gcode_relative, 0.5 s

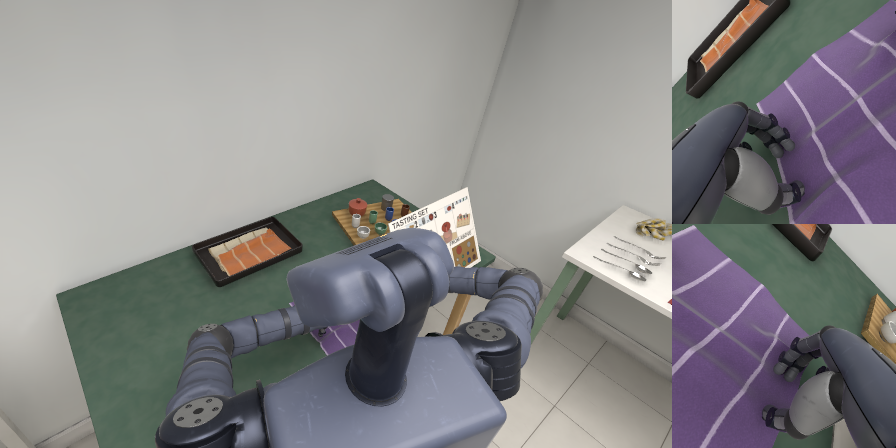R 566 -271 818, 1 0 -100, 94 33 1, 34, tips 16 20 125, 24 69 125, 6 69 125, -10 40 66, -22 39 59. L 511 -82 819, 1 0 -100, -98 -21 -1, 33, tips 15 -21 125, 24 -69 125, 6 -69 125, -10 -40 67, -22 -39 60. Base. Camera -184 173 1760, 74 -31 -59, -34 -94 7

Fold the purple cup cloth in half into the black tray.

T1 G91 G1 X2.2 Y0.5 Z-6.4 A0.0 B0.0 C0.0 S24.9
T1 M100 (thumb) 0.0 4.2 -0.3
T1 M100 (index) 0.3 -1.6 -0.1
T1 M100 (middle) 0.0 -3.2 -0.7
T1 M100 (ring) 0.1 0.0 -0.2
T1 M100 (little) 0.4 0.0 -0.8
T2 G91 G1 X2.6 Y0.6 Z-6.9 A0.2 B-0.2 C0.0 S29.5
T2 M100 (thumb) 0.2 -1.0 0.1
